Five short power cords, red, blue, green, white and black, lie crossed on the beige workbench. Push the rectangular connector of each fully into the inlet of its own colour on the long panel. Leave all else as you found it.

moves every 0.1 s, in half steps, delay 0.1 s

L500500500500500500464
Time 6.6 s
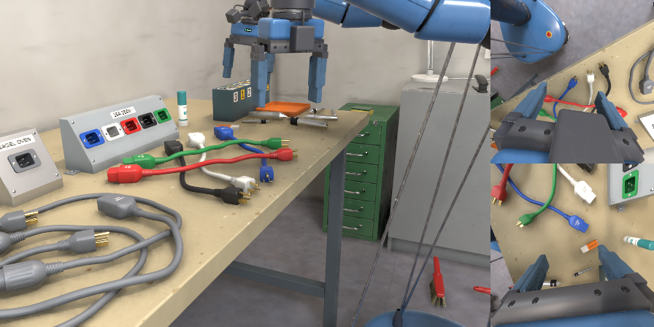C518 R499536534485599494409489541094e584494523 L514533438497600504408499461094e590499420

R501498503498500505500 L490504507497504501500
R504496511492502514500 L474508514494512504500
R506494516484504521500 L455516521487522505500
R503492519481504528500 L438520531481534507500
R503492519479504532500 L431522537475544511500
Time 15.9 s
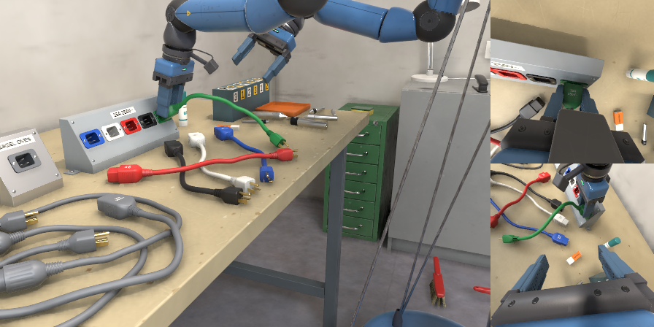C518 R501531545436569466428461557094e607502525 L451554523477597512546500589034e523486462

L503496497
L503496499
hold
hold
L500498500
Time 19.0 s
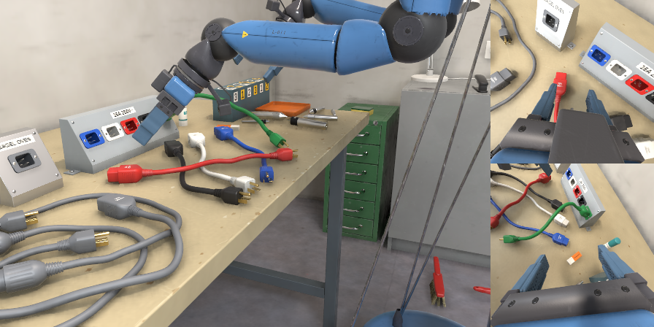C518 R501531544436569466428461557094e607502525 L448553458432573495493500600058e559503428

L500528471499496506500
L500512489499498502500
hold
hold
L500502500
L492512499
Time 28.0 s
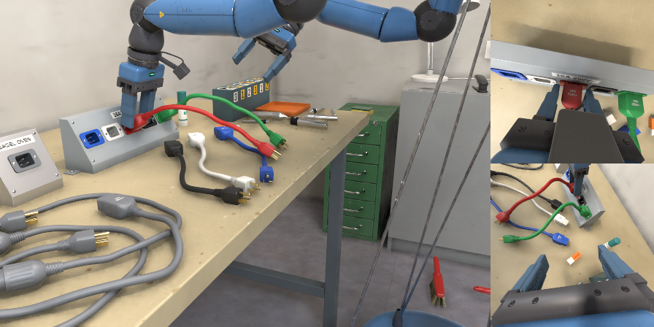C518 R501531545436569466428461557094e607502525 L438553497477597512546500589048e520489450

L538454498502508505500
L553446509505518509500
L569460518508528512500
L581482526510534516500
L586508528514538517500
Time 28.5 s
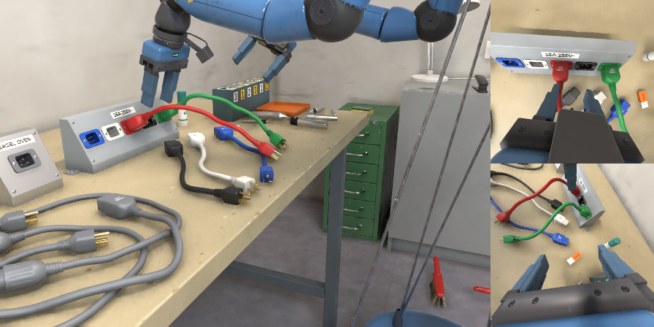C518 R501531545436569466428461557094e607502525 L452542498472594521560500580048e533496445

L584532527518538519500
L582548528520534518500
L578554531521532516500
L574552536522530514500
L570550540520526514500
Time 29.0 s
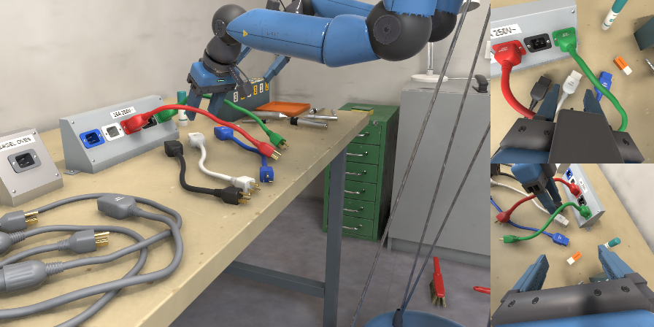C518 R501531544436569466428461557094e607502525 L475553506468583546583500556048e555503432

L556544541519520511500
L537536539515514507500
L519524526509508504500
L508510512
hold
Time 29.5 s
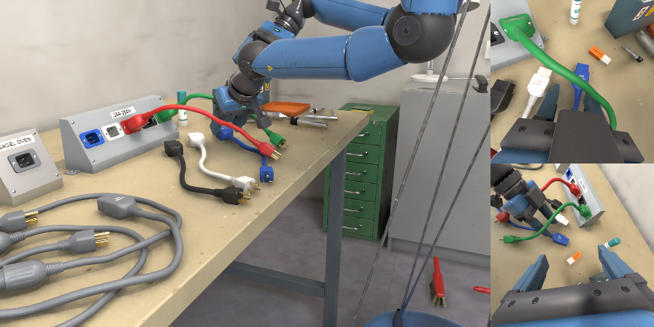C518 R501531545436569466428461557094e607502525 L486562515470573561590500544048e562504427

hold
L500500500
L501506512502502501500
L503514523504504502500
L500520533504504502500
L497520536504502502500
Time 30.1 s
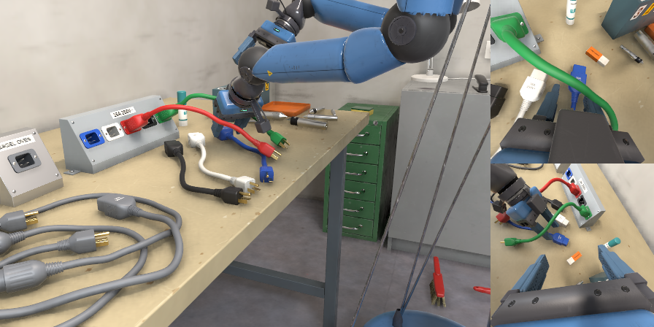C518 R501531544436569466428461557094e607502525 L486565519470572563591500542048e561503428

L495514531502502501500
L494510524
L496504514
L498500504
hold
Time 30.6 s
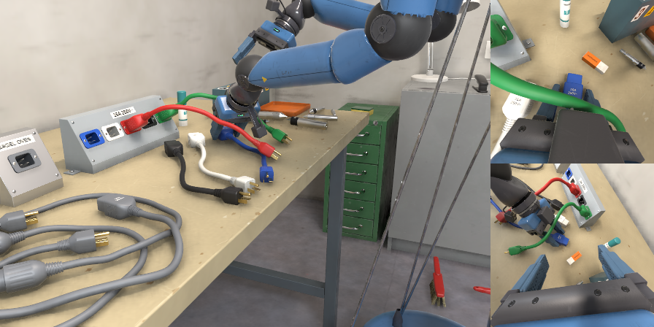C518 R501531545436569466428461557094e607502525 L485568525471571564591500541048e556503433

L501500498500500500460
L501500498500500500460
L500500500500500500460
hold
hold
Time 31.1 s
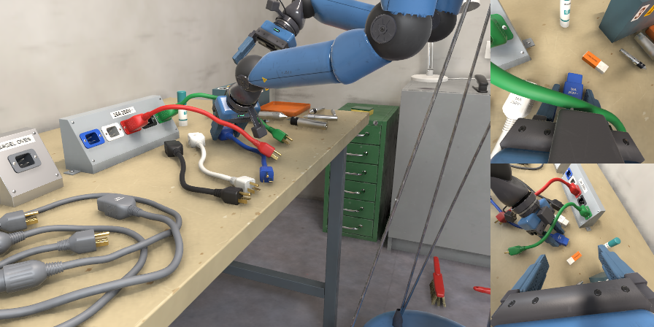C518 R501531545436569466428461557094e607502525 L485568525471571564591500541044e556503433

L500498500500500500463
hold
hold
L505498494500488500500
L511498485500476500500
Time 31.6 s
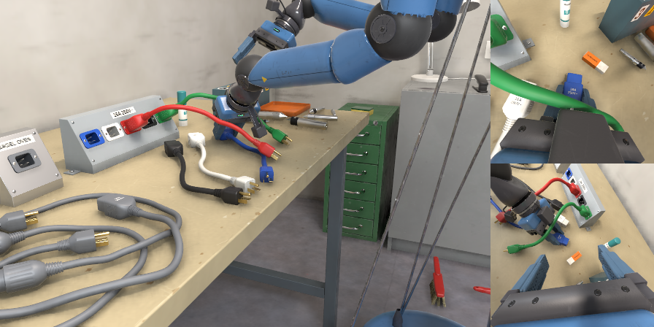C518 R501531545436569466428461557094e607502525 L485568525470571564590500543034e556503433

L518496480500468500500
L521492479500462500500
L524492476500456500500
L524490471500454500500
L522488471500452500500
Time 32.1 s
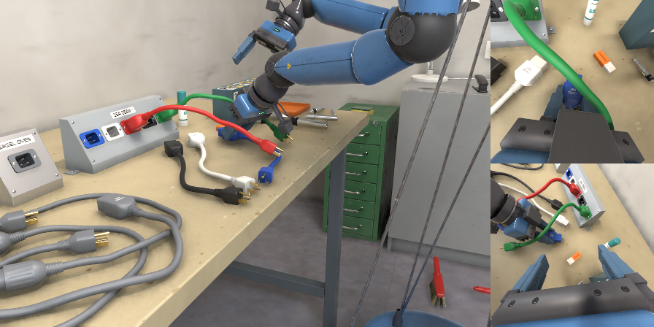C518 R501531544436569466428461557094e607502525 L490566519450571549570500571034e562504427

L520486470500452500500
L519478467498452499500
L515468463499456497500
L494450460499476493500
L469434457496498489500
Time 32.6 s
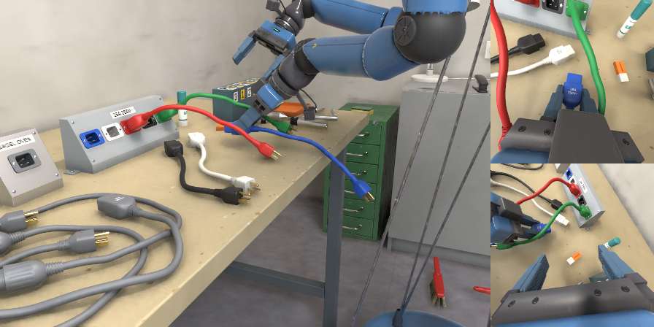C518 R501531545436569466428461557094e607502525 L495560509435572525536500593034e564503423

L448430459495514487500
L438438459495522487500
L432446456492530488500
L428454454491536487500
L427460454491538487500
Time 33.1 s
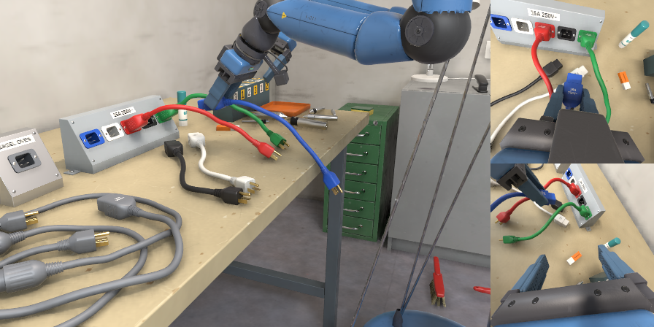C518 R501531544436569466428461557094e607502525 L481544499448580530550500587034e566503423

L426466451488538488500
L424478446486526487500
L421492442486512487500
L422506440486496487500
L422516440487482485500
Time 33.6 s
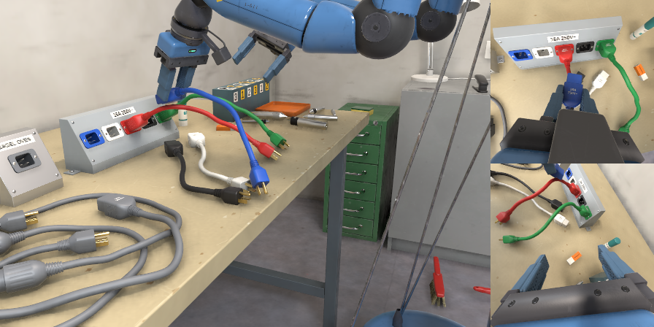C518 R501531545436569466428461557094e607502525 L457537483469589532571500570034e549502432

L422526440485472484500
L423532443487468485500
L429534453490470489500
L437534465492474490500
L452532480494482493500
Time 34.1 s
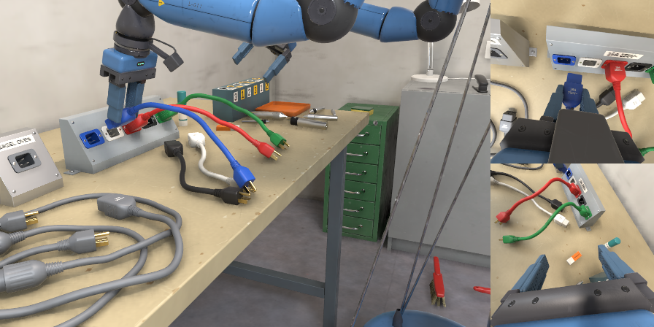C518 R501531545436569466428461557094e607502525 L436546469475596515551500586034e529496437

L466524493497490497500
L485512500
L497502501
hold
L502498501
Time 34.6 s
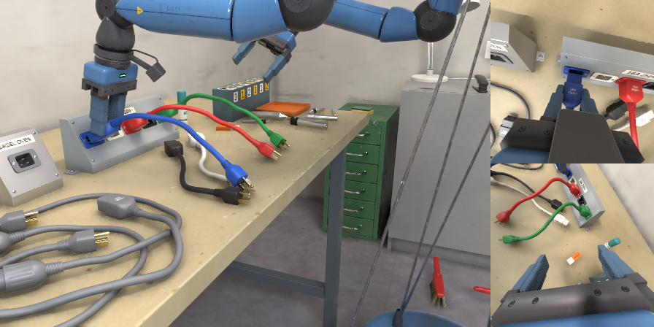C518 R501531545436569466428461557094e607502525 L429550467477597512545500589034e520492438

hold
hold
L499500502502500505500
L499498502504500511500
L499498502
L497500503
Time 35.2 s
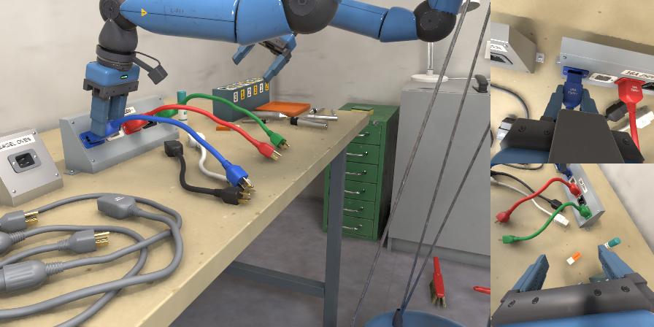C518 R501531545436569466428461557094e607502525 L429550468473595513545500589034e522493438

L494504504
L491506505
L489506506
L487506505
L489502504
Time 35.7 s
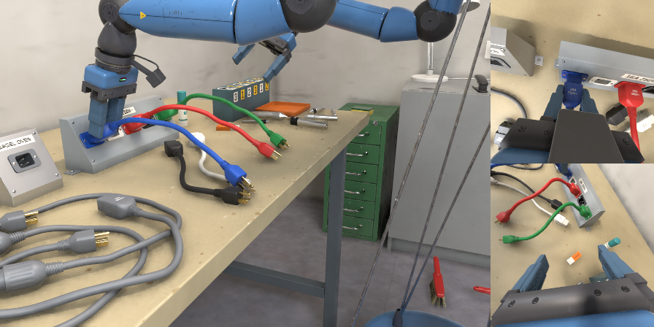C518 R501531545436569466428461557094e607502525 L428552469473595513545500589034e520492438

hold
hold
hold
L487504505
L481508509
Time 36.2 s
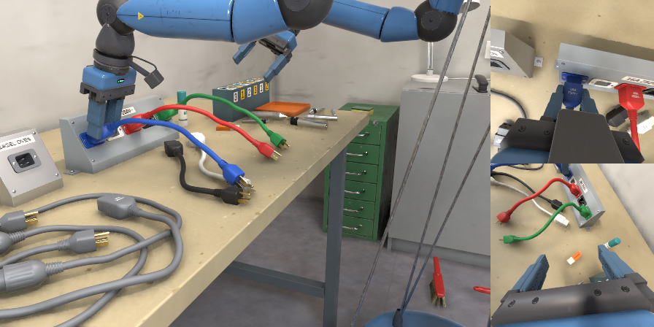C518 R501531544436569466428461557094e607502525 L427552469473595513545500589034e519491439

L478508510
L477510512
L473514512
L473514512
R490506502 L474514510
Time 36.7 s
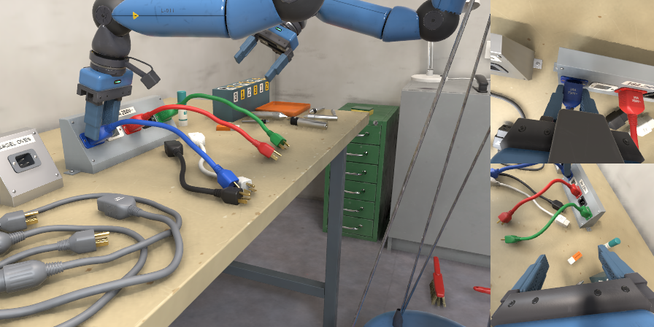C518 R502530544435569466428460557094e607502525 L425553470475596512545500589034e515488440

R492506503 L478512510
L489506506
L496500500
L501498498
L503496499
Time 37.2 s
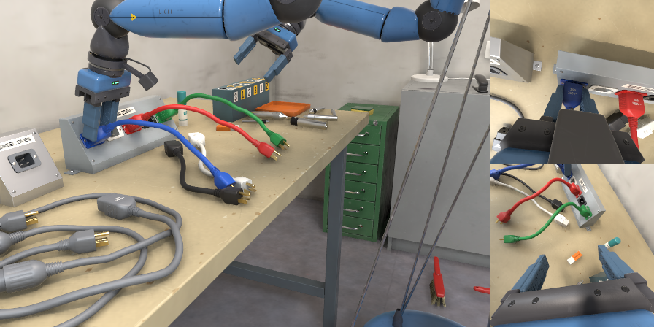C518 R502531545436569466428461557094e607502525 L424553470474596513545500589034e516489440

L504494500
L505494498
R503498499
hold
L503496499500500500500
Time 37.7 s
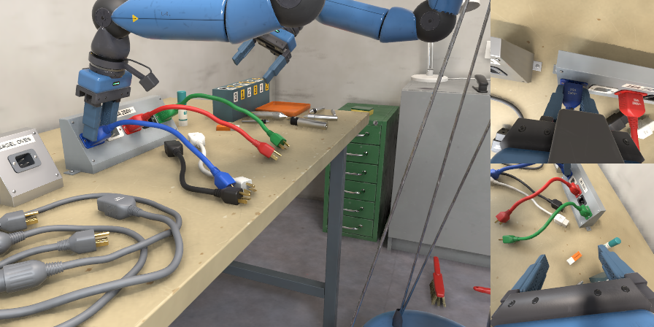C518 R501531545436569466428461557094e608502525 L424553470473595513545500589034e517490440

hold
R502498501 L502496501
hold
L501498498
hold
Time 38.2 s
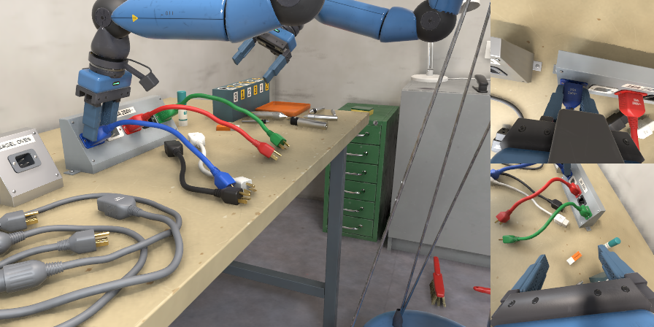C518 R501531545436569466428461557094e607502525 L424553470473595513545500589034e517490440

hold
hold
L501498498500500500514
hold
hold
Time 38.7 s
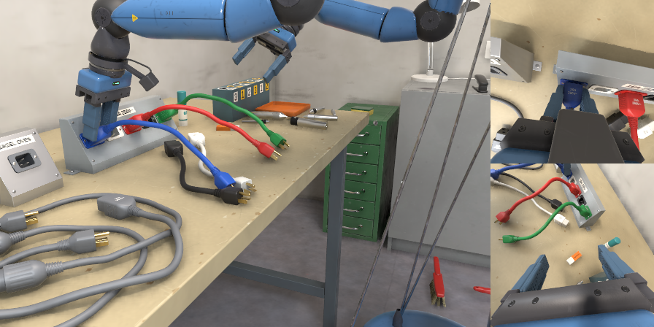C518 R501531545436569466428461557094e607502525 L424553470473595513545500589035e517490440

L502500501
L502500501
L510486498501500503500
L523466493502502505500
R501498498 L543452497505506509500
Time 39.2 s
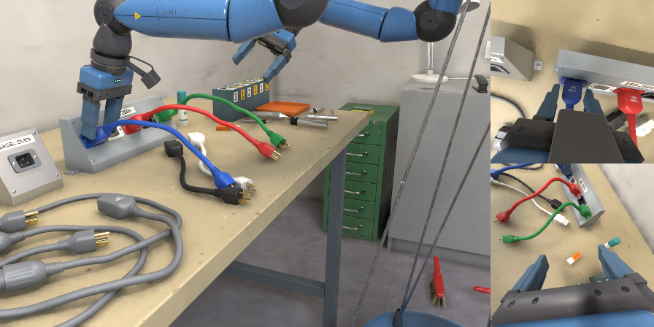C518 R501531545436569466428461557094e607502525 L426551470472595514545500589048e518490439

L558440507509512515500
L572450520514520522500
L583470531518526528500
L589500532520528529500
L589532527519526526500
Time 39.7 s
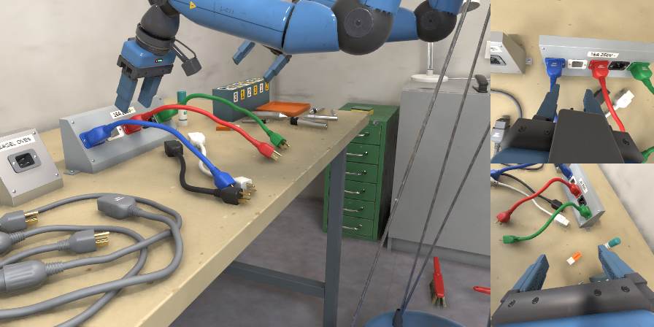C518 R501531544436569466428461557094e607502525 L445539474458585531560500580048e541501433

R500500500 L585554521519524522500
L580566517517524516500
L574568527514530513500
L566564543513538510500
L545550560508542506500
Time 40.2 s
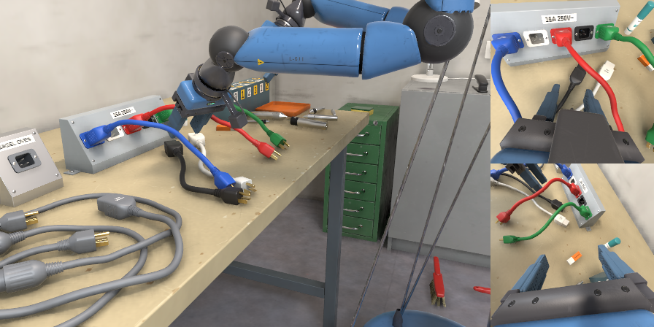C518 R501531544436569466428461557094e607502525 L467555480457571555579500562048e567503425

L523534574502544501500
L506522573499538497500
L500518564497528497500
L498512543498516499500
hold
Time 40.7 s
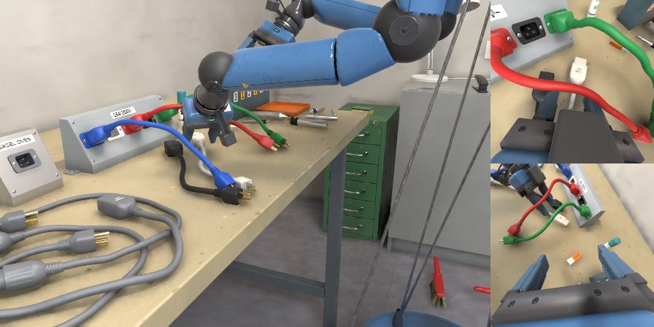C518 R501531545436569466428461557094e607502525 L471564498477570567595500533048e558503428

hold
hold
hold
L496504514500502500500
L494508528498504499500
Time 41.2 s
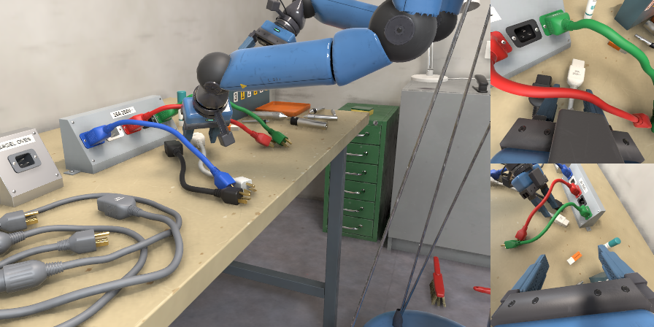C518 R501531544436569466428461557094e607502525 L471564499477570568595500532048e556503429

L492512536498504499500
L492514538500504500500
L491512533
L494508524
L497504512
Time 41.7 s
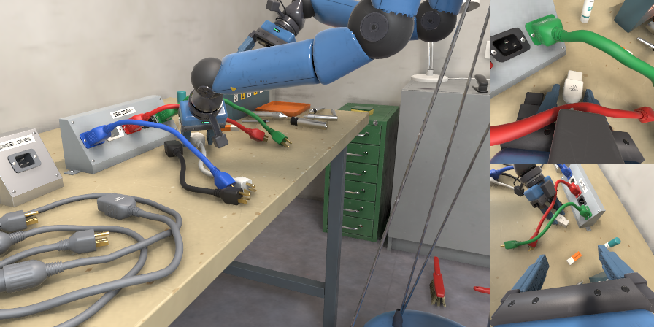C518 R501531545436569466428461557094e607502525 L469567508480571568596500528048e549502433

hold
hold
L499500502500500500460
L499500502498500499460
L500500500498500499460
hold
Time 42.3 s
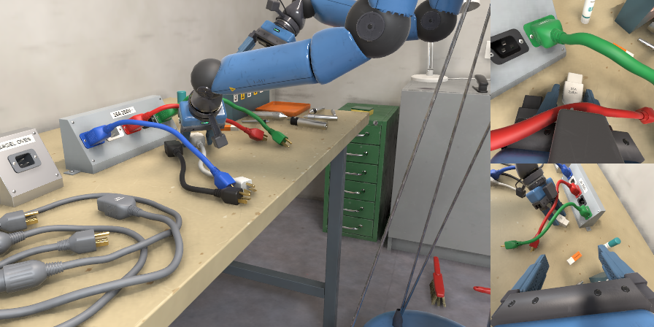C518 R501531544436569466428461557094e607502525 L469568510479571568596500529048e548502434

L500500500500502500460
L499500502500502500490
L499500502500500500490
L500500500500500500490
hold
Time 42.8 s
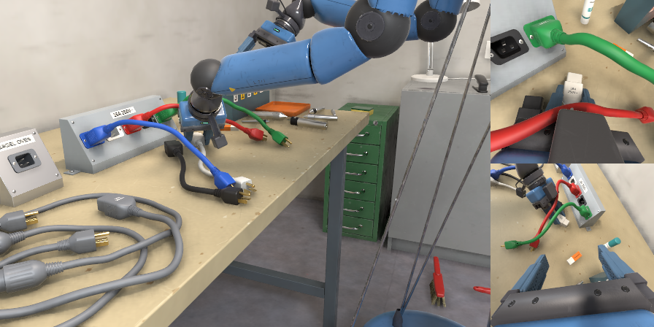C518 R501531544436569466428461557094e607502525 L469568510480570568596500529034e548502434

hold
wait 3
L506490483498500499500
L508478462498498499500
L504468443496490498500
L496460430493484497500
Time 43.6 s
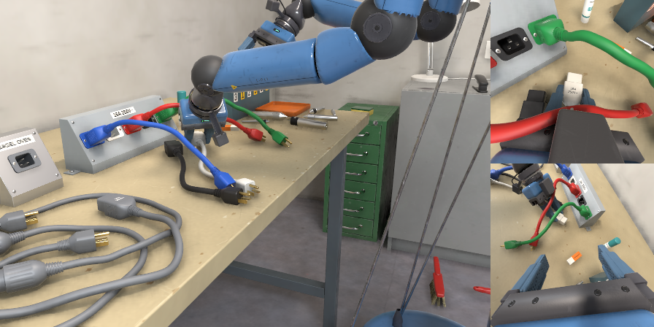C518 R501531545436569466428461557094e607502525 L470565506480571568596500529034e551503432

L481462430489472495500
L463466437484462493500
L455472449479460488500
L453476459478460486500
L450480464479462484500
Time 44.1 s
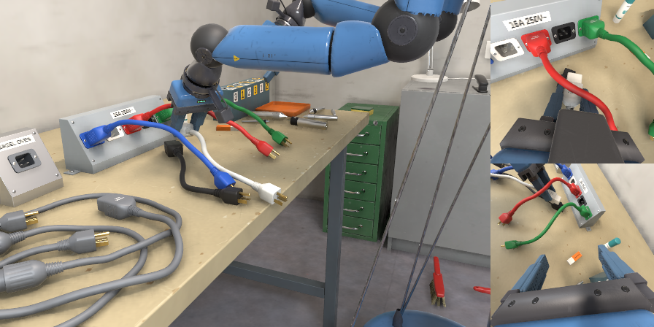C518 R501531544436569466428461557094e607502525 L463556488468580551584500554034e556503429

L450480469480462482500
L446478473480462480500
L442478478481462478500
L439482485483466479500
L439488494489472482500
